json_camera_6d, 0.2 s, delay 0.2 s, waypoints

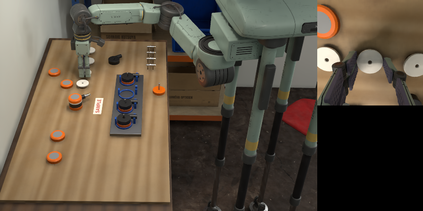R -300 -148 1972, -2 80 61, -4 -61 79, 48. Base. Camera 1932, 2 -79 -61
{"arm": {"position": [-0.300, -0.148, 1.972], "rotation": [-0.999, 0.007, -0.045, -0.041, -0.606, 0.794], "gripper": 0.048}, "base": [0.000, 0.000, 0.000]}

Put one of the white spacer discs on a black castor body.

{"arm": {"position": [-0.300, -0.155, 1.967], "rotation": [-0.999, 0.007, -0.046, -0.041, -0.606, 0.794], "gripper": 0.044}, "base": [-0.001, 0.000, 0.000]}
